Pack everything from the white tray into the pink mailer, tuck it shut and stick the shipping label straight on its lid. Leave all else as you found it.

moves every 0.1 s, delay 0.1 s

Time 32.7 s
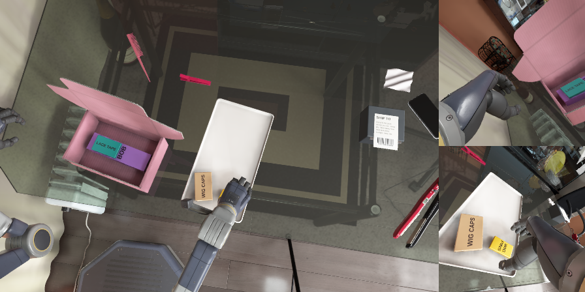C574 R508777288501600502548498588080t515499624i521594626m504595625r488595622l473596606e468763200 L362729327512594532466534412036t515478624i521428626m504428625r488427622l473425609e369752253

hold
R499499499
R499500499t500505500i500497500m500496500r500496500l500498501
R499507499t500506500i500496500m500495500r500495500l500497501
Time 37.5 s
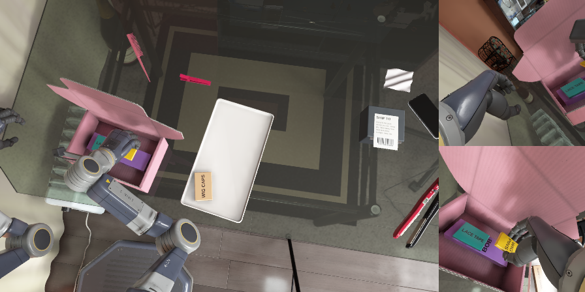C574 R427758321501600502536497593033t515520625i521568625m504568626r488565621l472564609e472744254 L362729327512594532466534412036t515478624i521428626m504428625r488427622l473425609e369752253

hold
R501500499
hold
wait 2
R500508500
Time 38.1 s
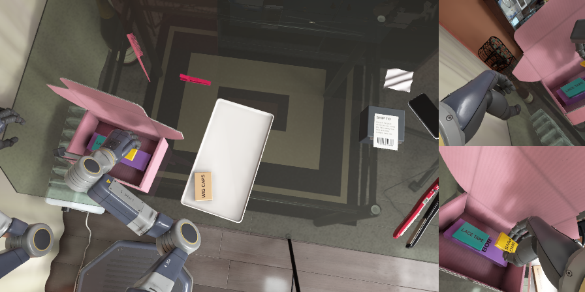C574 R427758321501600502536497593033t515520625i521568625m504568626r488565621l472564609e472745254 L362729327512594532466534412036t515478624i521428626m504428625r488427622l473425609e369752253

R500519500
R501528501
R501532501
R501528501
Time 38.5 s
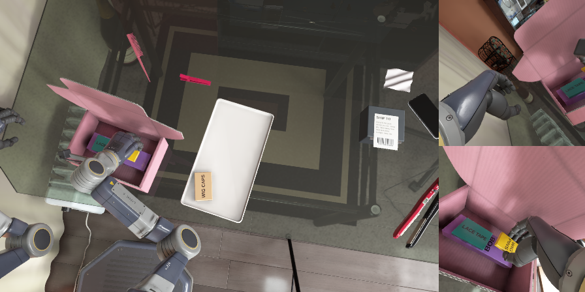C574 R427769322501600502536497593033t515520625i521568625m504568626r488565621l472564609e472749248 L362729327512594532466534412036t515478624i521428626m504428625r488427622l473425609e369752253

R501521500e503504492
R500515499500499500500
R500512499t501513498i500494499
R500507499
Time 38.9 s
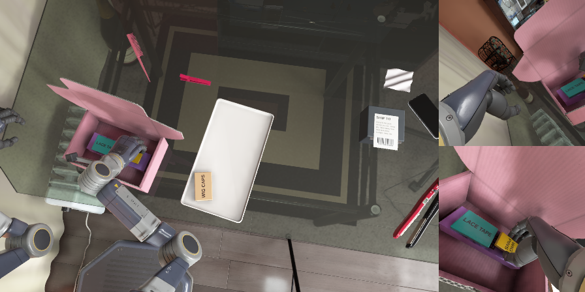C574 R427777322501600502535498594033t515520625i521568625m504568626r488565621l472564609e473750245 L362729327512594532466534412036t515478624i521428626m504428625r488427622l473425609e369752253

hold
hold
Rt500506499i500497499m500497499
Rt499500500i500500499m500499500
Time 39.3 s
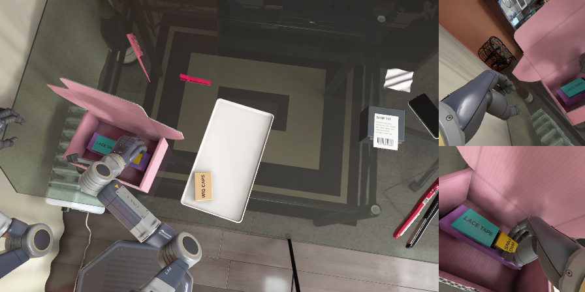C574 R427777322502600502535497594033t516520625i521568626m504568626r488565621l472564609e473751245 L362729327512594532466534412036t515478624i521428626m504428625r488427622l473425609e369752253

Rt500499500i500502500m500502500r500502500l500502500
Rt500498500i500503500m500503500r500503500l500503500
Rt500497500i500504501m500504500r500504500l500505500
Rt500493500i500508500m500509500r500511500l500512500
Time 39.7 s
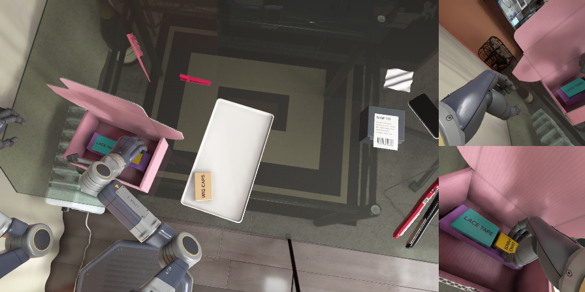C574 R427778322502600502535498594038t516518625i521571626m504571626r488568621l472567609e473751245 L362729327512594532466534412036t515478624i521428626m504428625r488427622l473425609e369752253

Rt500484499i500515500m500516500r500515501l500522500
Rt500474498i500521500m500519500r500521501l500525497
Rt500476498i499522500m500523500r500523501l500523494
Ri500520498m500521499r500521500l500515494
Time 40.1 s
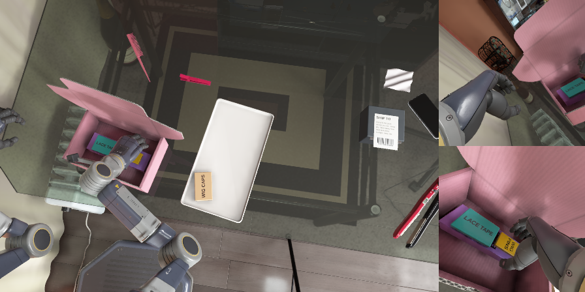C574 R427778322501600502535498594085t515493624i521594626m504592626r487591622l472595607e473751245 L362729327512594532466534412036t515478624i521428626m504428625r488427622l473425609e369752253

Rm500514499l500510495
Rr500509499
Ri500501500
hold
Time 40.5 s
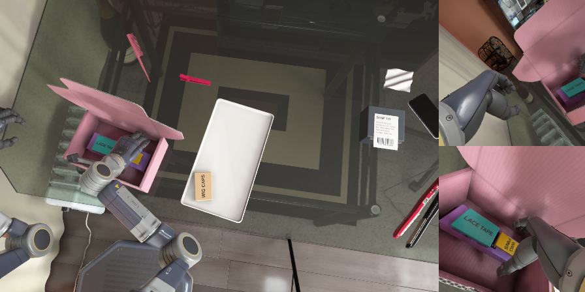C574 R427778322501600502535498594096t515487623i521606624m504606625r487606621l472603603e473751245 L362729327512594532466534412036t515478624i521428626m504428625r488427622l473425609e369752253

hold
hold
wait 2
R500494499
R500485499
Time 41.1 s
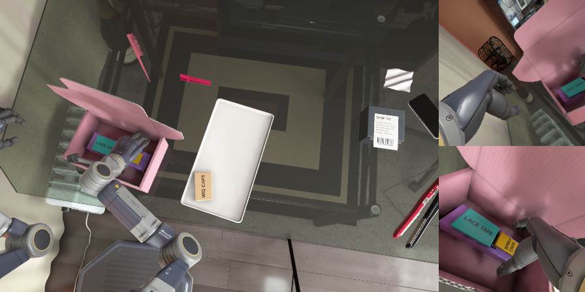C574 R427777322501600502535498593096t515487623i521606624m504606625r487607621l472603603e473750245 L362729327512594532466534412036t515478624i521428626m504428625r488427622l473425609e369752253

R501474499
R501463499
R508459494501500500500
R519464485503500499500
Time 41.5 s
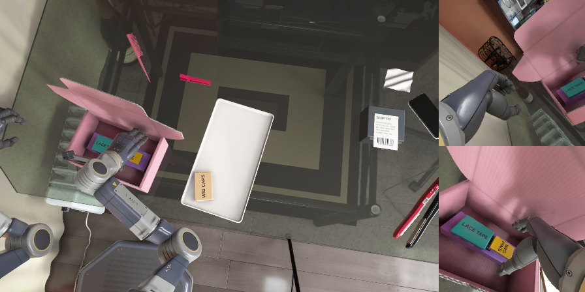C574 R428764322501600503535497594096t515487623i521606624m504606625r487607621l472603603e473747250 L362729327512594532466534412036t515478624i521428626m504428625r488427622l473425609e369752253

R530475477505499498500e519505484
R537489472506498498500
R540498471506499498500
R540500470506499498500
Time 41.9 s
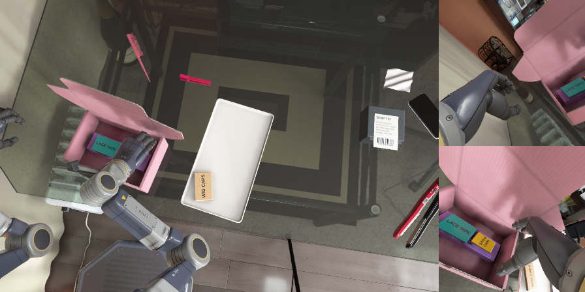C574 R442756312504599511534489594096t515487623i521606624m504606625r487607621l472603603e481753236 L362729327512594532466534412036t515478624i521428626m504428625r488427622l473425609e369752253

R541500472505497498500e500520441
R543500475503495498500
R544500480500492499500
R545499487496488500500
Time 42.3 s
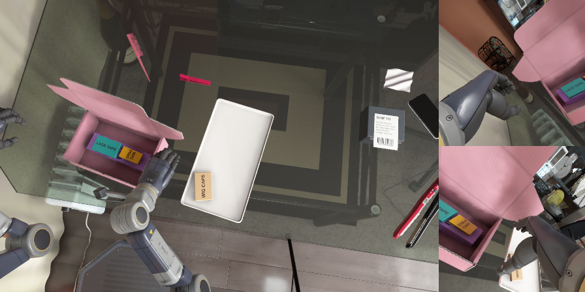C574 R460756301505598517527482594096t515487623i521606624m504606625r487607621l472603603e476761211 L362729327512594532466534412036t515478624i521428626m504428625r488427622l473425609e369752253

R543501493493485500500
R540503497492485500500e532488500
R535509499493486500500
R529520499494487501500
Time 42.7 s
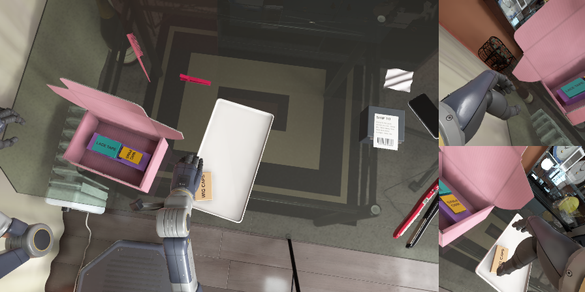C574 R478757298502600508506492599096t515487623i521606624m504606625r487607621l472603603e486757209 L362729327512594532466534412036t515478624i521428626m504428625r488427622l473425609e369752253

R519530499495491501500
R509538499497496500500
R501536499
R499526499
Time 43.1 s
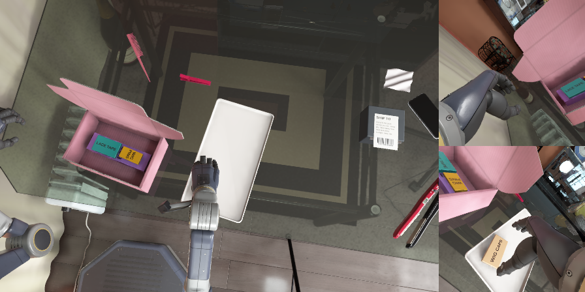C574 R486771298500600502495498600096t515487623i521606624m504606625r487607621l472603603e480760204 L362729327512594532466534412036t515478624i521428626m504428625r488427622l473425609e369752253

R499514499
R499506499
hold
hold
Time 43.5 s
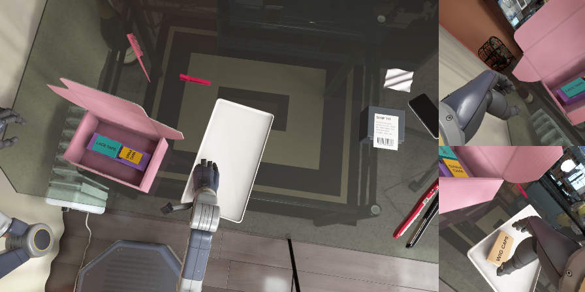C574 R485777298500600502495498600096t515487623i521606624m504606625r487607621l472603603e476761203 L362729327512594532466534412036t515478624i521428626m504428625r488427622l473425609e369752253

hold
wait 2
R499498499
hold
hold
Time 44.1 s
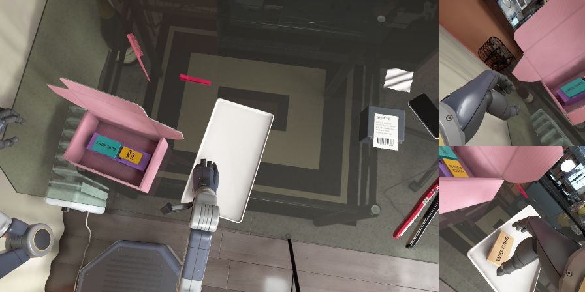C574 R485777298500600502495498600096t515487623i521606624m504606625r487607621l472603603e476761203 L362729327512594532466534412036t515478624i521428626m504428625r488427622l473425609e369752253

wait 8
R500508499
R500515500e491502496
R500518500e490502495
R500517499
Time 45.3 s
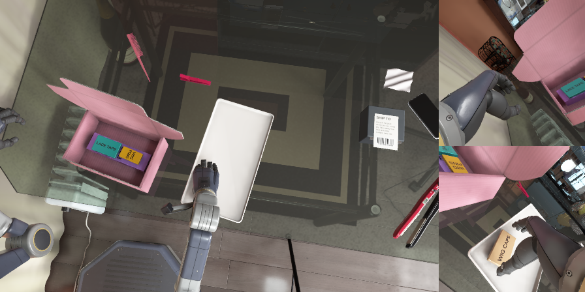C574 R485781298500600502495498600096t515487623i521606624m504606625r487607621l472603603e472762202 L362729327512594532466534412036t515478624i521428626m504428625r488427622l473425609e369752253

R500515499
R499511499
R499506499
hold
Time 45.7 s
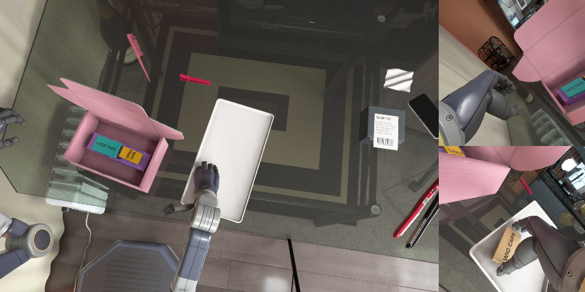C574 R485787298500600502495498600096t515487623i521606624m504606625r487607621l472603603e468763201 L362729327512594532466534412036t515478624i521428626m504428625r488427622l473425609e369752253

hold
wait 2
Rt500510502i500496501m500495500r500495500l500496502
Ri500495501r500494500
Rt499509501i500494501m500495500r500495500l500496502
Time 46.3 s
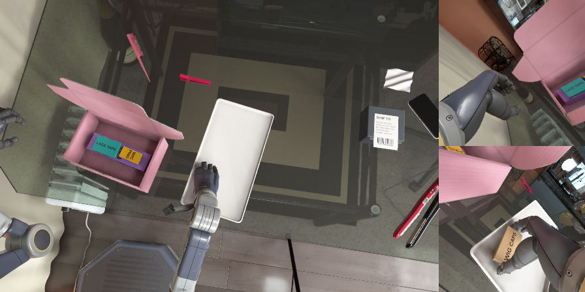C574 R485787298500600502495498600093t516494624i521602625m504602625r487603621l473598605e468763201 L362729327512594532466534412036t515478624i521428626m504428625r488427622l473425609e369752253

Rt499501500i500497500m500495500r500494500l500495502
Ri500499500m500494500r500494500l499495502
Rt500504501i500499500m500500501l499501500
Rt500511502i500497501m500501500r500499500
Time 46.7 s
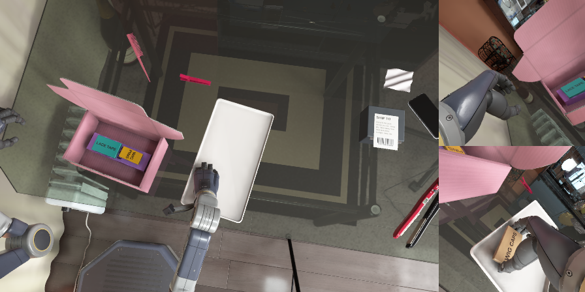C574 R485787298500600502495498600091t515493624i521600625m504599625r487598621l473591609e468763201 L362729327512594532466534412036t515478624i521428626m504428625r488427622l473425609e369752253

Rt500517502i500494501m500500501r500499500
Rm500497500
Rt499513501i499493501m500496500r500497501
Rr501496501
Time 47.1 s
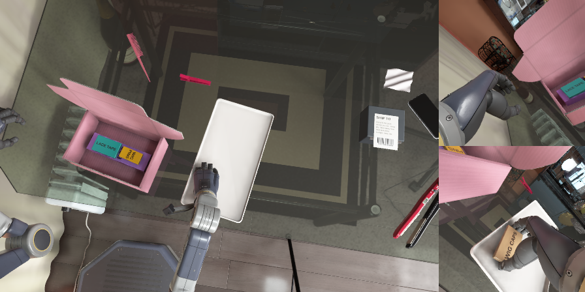C574 R485787298500600502495498600088t516497625i521600625m504600625r487600621l472595607e468763201 L362729327512594532466534412036t515478624i521428626m504428625r488427622l473425609e369752253

Ri500493502
Rr501497501
R500498499
R500489499
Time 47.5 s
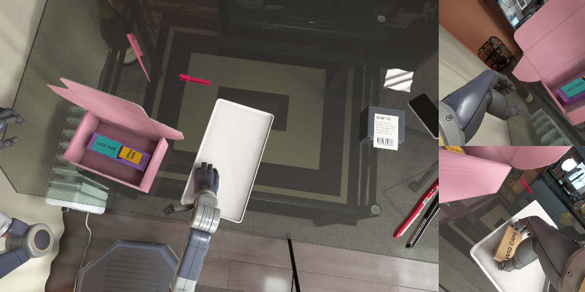C574 R485787298500600502495498600088t515497624i521600626m504600625r488599622l472595607e468763201 L362729327512594532466534412036t515478624i521428626m504428625r488427622l473425609e369752253

R499478499r500498500
R495465499
R489456500
R476458500501501500500e529491514
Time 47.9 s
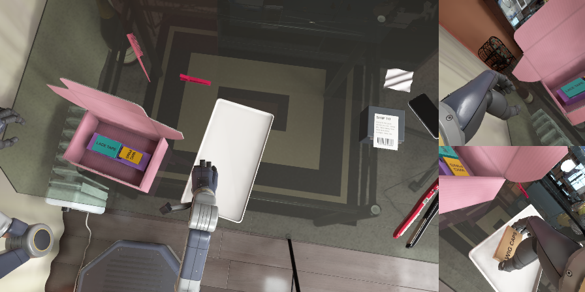C574 R483773298500600502495498600088t515497624i521600626m504600625r487599621l472595607e478760204 L362729327512594532466534412036t515478624i521428626m504428625r488427622l473425609e369752253

R463464500500502500500
R455470502500503500500
R453474505500504500500
R451481511500505501500
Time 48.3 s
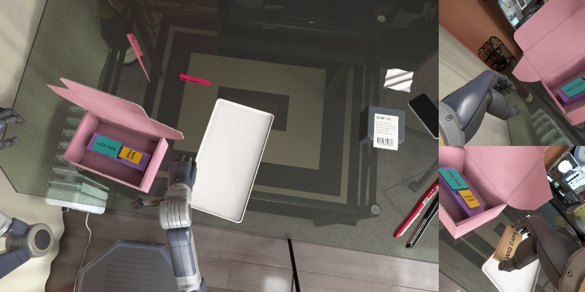C574 R465759299501600502500498600088t515497624i521600626m504600625r487599621l472595607e486757215 L362729327512594532466534412036t515478624i521428626m504428625r488427622l473425609e369752253

R450488516500507501500
R451494521500508500500e499485549
R451498524500509500500e492483550
R451501525501509501500e484484548
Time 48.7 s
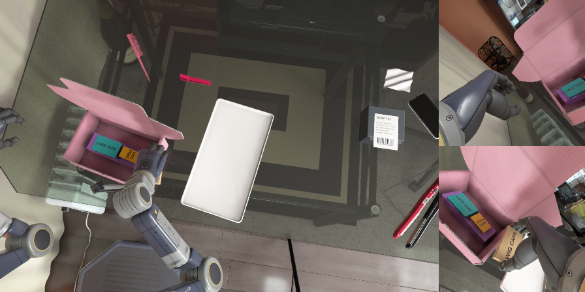C574 R444756309501600502512498599088t515497624i521600626m504600625r487599621l472595607e486750236 L362729327512594532466534412036t515478624i521428626m504428625r488427622l473425609e369752253

R452501525501509501500
R452501525500509500500
R452501525500509500500
R454501523501509500500
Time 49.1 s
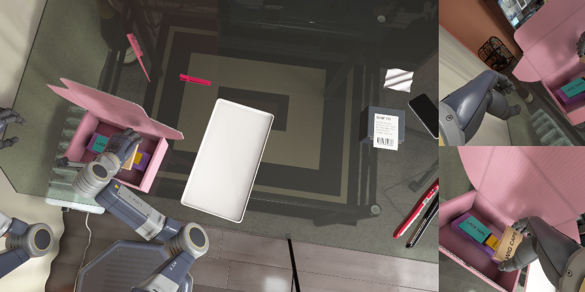C574 R423757321501600502526498597088t515497624i521600626m504600625r487599621l472595607e473743256 L362729327512594532466534412036t515478624i521428626m504428625r488427622l473425609e369752253

R458501521501508501500e466480527
R468500516501506501500
R479500511501504500500
R490500505
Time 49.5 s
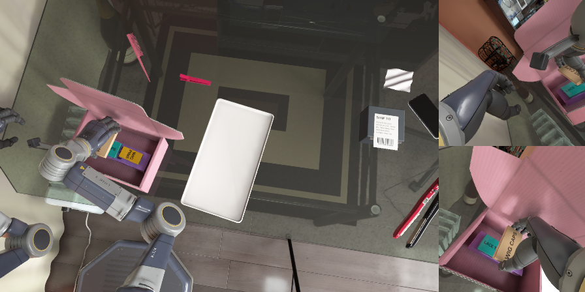C574 R408758329501600502535498594088t515497624i521600626m504600625r487599621l472595607e461736265 L362729327512594532466534412036t515478624i521428626m504428625r488427622l473425609e369752253

hold
hold
hold
hold
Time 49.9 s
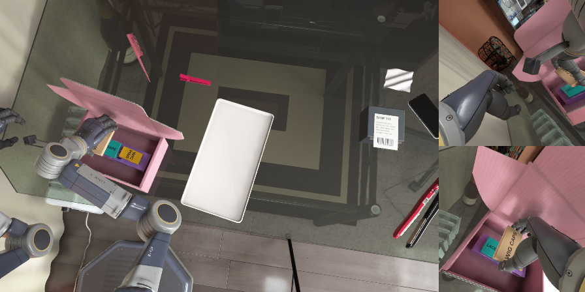C574 R407758329501600502535497593088t515497624i521600626m504600625r487599621l472595607e460735265 L362729327512594532466534412036t515478624i521428626m504428625r488427622l473425609e369752253

hold
R501500499
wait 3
R500508498
R500517498
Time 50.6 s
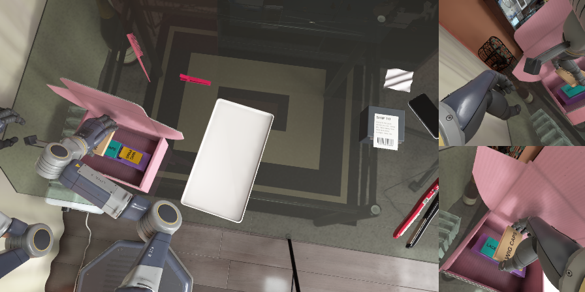C574 R408759329501600502535497593088t515497624i521600626m504600625r487599621l472595607e461736264 L362729327512594532466534412036t515478624i521428626m504428625r488427622l473425609e369752253

R501524499
R501527499
R500523499
R500517499
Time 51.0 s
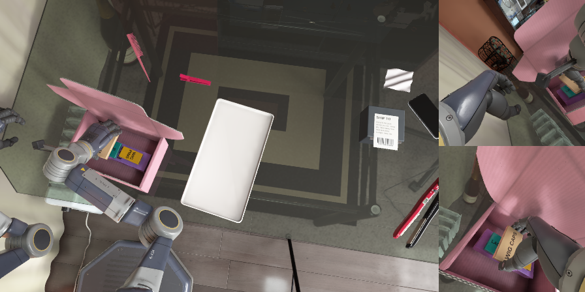C574 R408770329501600502536497593088t515497624i521600626m504600625r487599621l472595607e461740260 L362729327512594532466534412036t515478624i521428626m504428625r488427622l473425609e369752253

R500512499
R501510499t500512501i499494501r501497501
R501506499
hold
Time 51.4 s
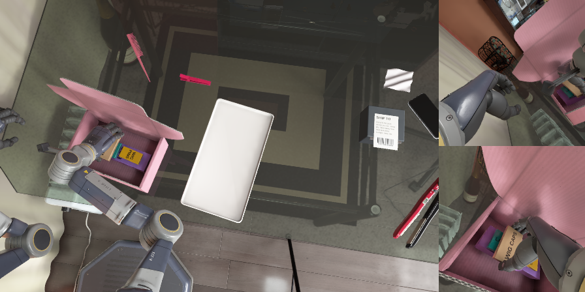C574 R408775329501600502535497593088t515497624i521600625m504600625r488599622l472595607e461742259 L362729327512594532466534412036t515478624i521428626m504428625r488427622l473425609e369752253

Rr500498500
hold
Rt500509501i500496501r500499500 L501499500499500499500
R500499499t500503500i500498500m500499500 L502498505496501496500
R500498499t500499500i500501500m500501500r500501500 L503496511493502492500
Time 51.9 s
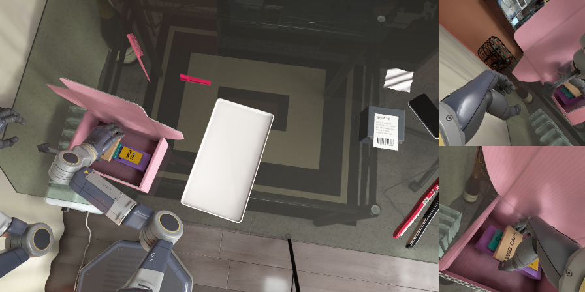C574 R408775329501600502535497593089t515496624i521600625m504600625r488600621l472595607e461742259 L362729328515594529467533411036t515478624i521428626m504428625r488427622l473425609e369751255

R500489499t500498500i500502500m500502500r500502500l500502499e501494506 L504494516490503489500
R500479499t500497500m500504500r500503500l500503498 L505493518489503488500
R503468496501501500500t500497500i500504499m500505500r500505500l500504498 L506493518488503488500
R506462489503500499500t500494499r500505500l499509495 L506494518488503487500
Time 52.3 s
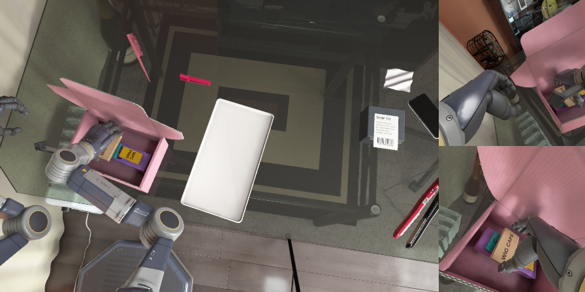C574 R408767329501600503536497593096t515492624i521603625m504604625r487603622l473595607e462739261 L365726335532594512467523408036t515478624i521428626m504428625r488427622l473425609e370741267

R515461481507500499500 L506494519488502487500
R525465474509500501500m500501500e523507490 L507494521488502488500
R535469477507500506500e531511483 L509495526488503488500
R543472484504499511500e533513476 L511496532489503488500
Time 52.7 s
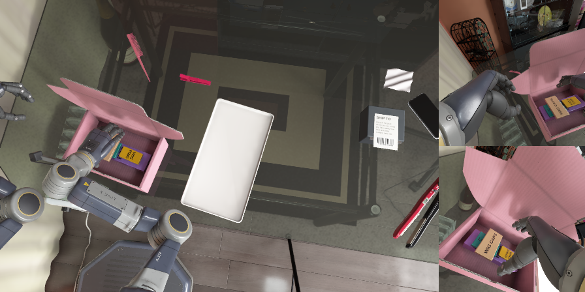C574 R418751320498599514536487592096t515488623i521605624m504606625r487606621l472601604e471742257 L369724345550586492467511406036t515478624i521428626m504428625r488427622l473425609e368730277

R546473488503499514500e531513472 L513499537490502489500
R546474488503499515500e527512471 L514501539491502490500
R546474488503499514500 L511501532494501492500
R545474489502499514500 L507500521497500495500
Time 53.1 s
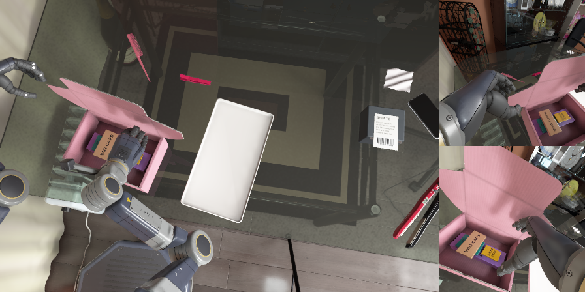C574 R437739315476595519537491592096t515488623i521605624m504606625r487606621l472601604e483748244 L375724360562575478464502407036t515478624i521428626m504428625r488427622l473425609e363718285

R545474489502498515500 L504500509499499498500
R546474491503498515500
R546478501503499515500
R544482513503499515500
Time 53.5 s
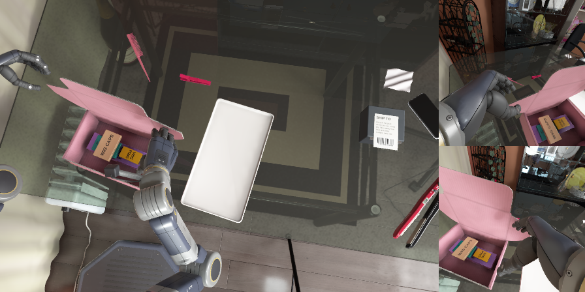C574 R457728313455586522536495593096t515488623i521605624m504606625r487606621l472601604e488750235 L376724362563574477464502407036t515478624i521428626m504428625r488427622l473425609e363716286

R539488524503499514500e513493499
R532494529502499512500
R522497525502500509500
R513497516502500505500 L499499499
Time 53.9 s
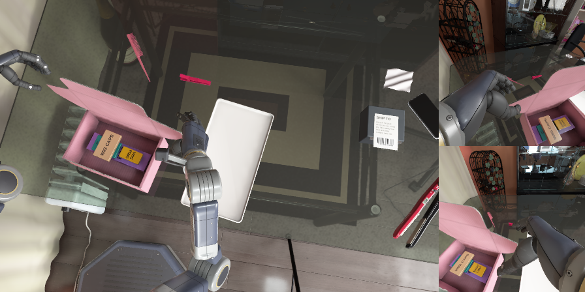C574 R471724324439576524535499594096t515488623i521605624m504606625r487606621l472601604e493746236 L376724363563574478465502406036t515478624i521428626m504428625r488427622l473425609e363716286

R506498507501500502500
hold
hold
hold
hold
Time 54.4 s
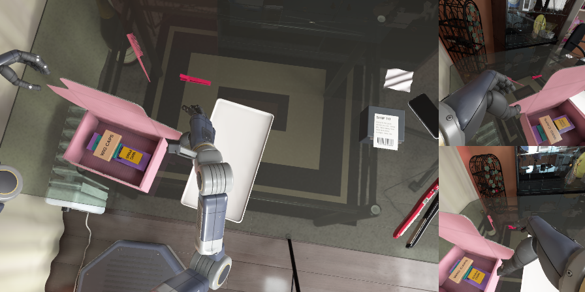C574 R473724326438574525535498594096t515488623i521605624m504606625r487606621l472601604e493746237 L376724363563574478465502407036t515478624i521428626m504428625r488427622l473425609e363716286

hold
R498499499
hold
hold
hold
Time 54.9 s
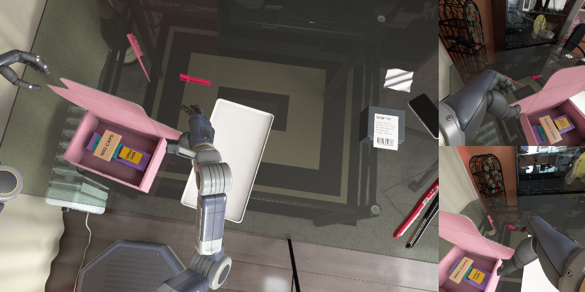C574 R472724326438574525535498594096t515488623i521605624m504606625r487606621l472601604e493746237 L376724363563574478465502407036t515478624i521428626m504428625r488427622l473425609e363716286

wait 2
Le495502500
Le487507499
Le484509498
Le482508499
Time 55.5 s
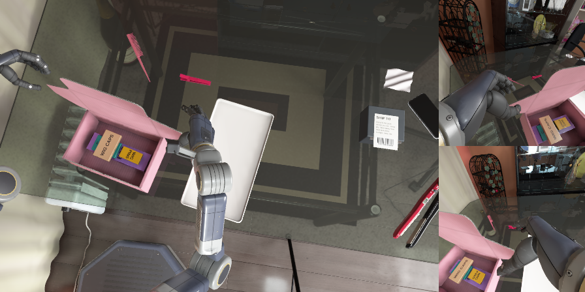C574 R472724326438574525535498594096t515488623i521605624m504606625r487606621l472601604e493746237 L376724363563574477464502407036t515478624i521428626m504428625r488427622l473425609e359719285

L499499499500500500500e482507498
Le482506498
Le484504499
hold
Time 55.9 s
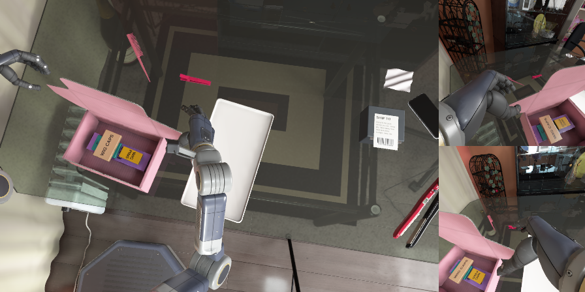C574 R472724326438574525535498594096t515488623i521605624m504606625r487606621l472601604e493746237 L376724363563574477464501407036t515478624i521428626m504428625r488427622l473425609e351722284

hold
hold
hold
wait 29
R496503500t500505501i500497501m500499500r500498500l500498501 L503504498t500498500i500503500m500502500r500502500l500501500
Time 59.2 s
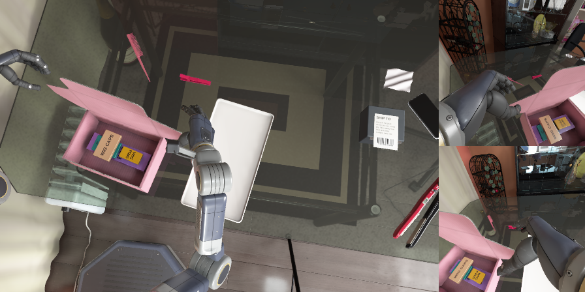C574 R472724326438574525535498594096t515488623i521605624m504606625r487606621l472601604e493746237 L376724363563574477464502407036t515478624i521428626m504428625r488427622l473425609e351722284

R493507501t500510501i500491501m500495500r500495500l500495503 L507507496t500495500i500506500m500505500r500505500l500505500
R491509502t500509501r500495500l500495503 L508509495i500506500m500505500r500505500
R491510502t500507500i500494500m500495500r500495500l500496502 L508509496t500495500i500506500m500505500r500505500l500505500
R492509502t500506500i500495500m500495500r500495500l500496502 L508509496t500496500i500506500m500505500r500505500l500505500
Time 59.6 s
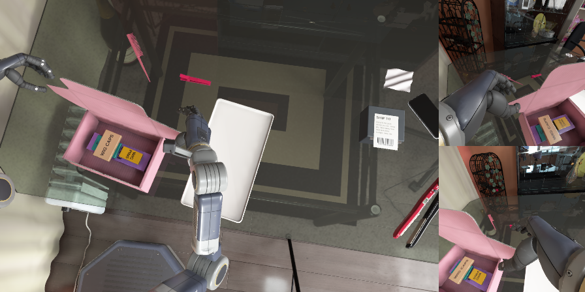C574 R469728327438574525535498594086t515498624i521596625m504601625r487601621l473595607e490748236 L379728361563574477464502407025t515474624i521435626m504433625r488432622l473430609e353726282

R492509502t500506500i500495500m500495500r500495500l500495502 L508509496t500496500i500506500m500505500r500505500l500505500
R491509502t500507500i500495500m500495500r500495500 L508509496t500496500i500506500m500505500r500505500l500505500
R491509502t500507500i500495500m500495500r500495500l500496501 L508509496t500496500i500506500m500505500r500505500l500505500
R492508502t500506500i500495500m500495500r500495500l500495500 L508508496t500495500i500507500m500505500r500505500l500505500
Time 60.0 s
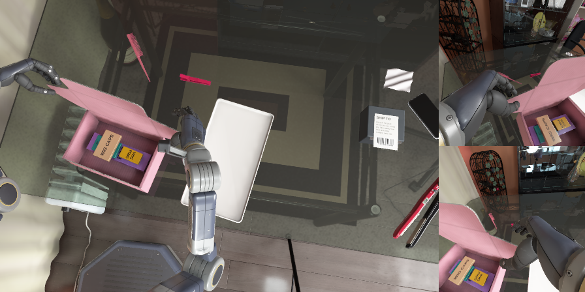C574 R465732329438574525535498594071t515506624i521590625m504595625r488594621l473589609e488750235 L383732360563574477464502407013t515469625i521442626m504439625r488439622l472436609e355729280

R493507502t500505500i500495500m500495500r500495500l500496500 L507507496t500495500i500507500m500505500r500505500l500505500
Rt500505500i500495500m500495500r500495500l500496500 L504504497t500495500i500506499m500505500r500505500l500505500
R499501499t500505500i500495500m500495500r500495500l500495500 Lt500495500i500504499m500505500r500505500l500505500
Ri500495500m500495500r500495500l500495500 Lt499495500m500506500r500505500l500505500
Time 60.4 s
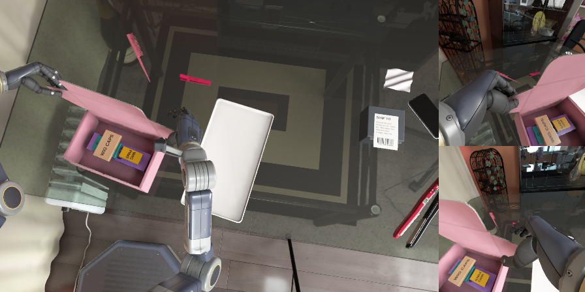C574 R464734329438574525535498594059t515512624i521584625m504589625r488588621l473583609e487751235 L385734359563574477465502407002t515464625i521448626m504446626r488445622l472442609e356731279

Rt500504500i500495500m500495500r500495500l500496500 Lt500494498i500505498m500501499r500508500l500509500
Rt500503500i500495500m500495500r500495500l500495500 Lt501484494i499512496m500502498
Rt500503500i500495500m500495500r500495500l500495500 Lt503475488i498517493m500505496r501504498
Rt500503500i500495500m500495500r500495500l500495500 Lt503473487r501505497
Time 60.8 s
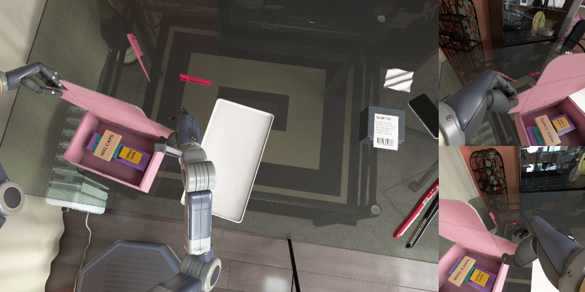C574 R464734329438574525535498594049t515516624i521577625m504582625r488582621l473576609e487751235 L385734359563574477464502407000t515462624i522449626m504448624r487450623l472451610e356731279

Rt500503500i500495500m500495500r500495500l500495500 Lt503472487i497518492m500506498l501502499
Rt500504500i500495500m500495500r500495500l500495500 Lm501505498r500503498
Ri500495500m500495500r500495500l500495500 Lr501503498
Rt500504500i500495500m500495500r500495500l500495500 Ll501500500
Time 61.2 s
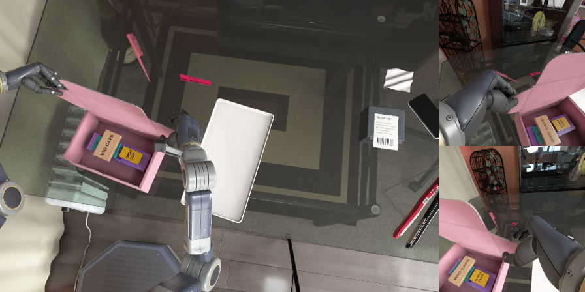C574 R464734329438574525535498594039t515520624i521571625m504576625r488576621l472570609e487751235 L385734359563574477464502407000t516462624i522450626m505449624r487450621l472452609e356731279

Rt500503500i500495500m500495500r500495500l500495500
Rt500504500i500495500m500495500r500495500l500495500
Rt500504500i500495500m500495500r500495500l500495500
Rt500504500i500495500m500495500r500495500l500495500
